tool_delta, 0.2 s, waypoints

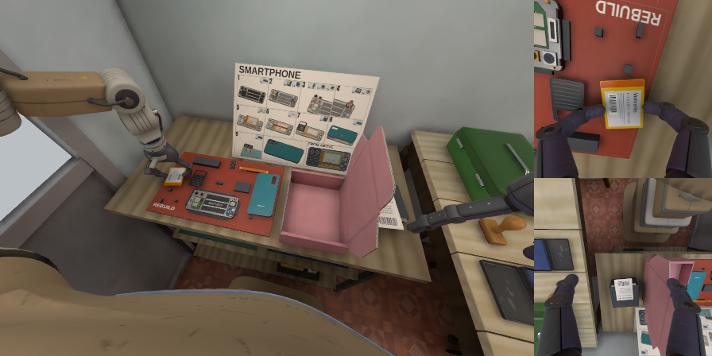R 290 266 91, 0 100 0, -97 0 25, 126, tips 0 -74 146, 0 74 147. L -310 524 393, 0 100 0, -100 0 -1, 49, tips 0 35 134, 0 -31 131. Base. Camera 542, 0 80 59, 100 0 0

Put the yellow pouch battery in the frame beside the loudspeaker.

R500501500 L502498494500500504484t500495498i500506498 B500500500
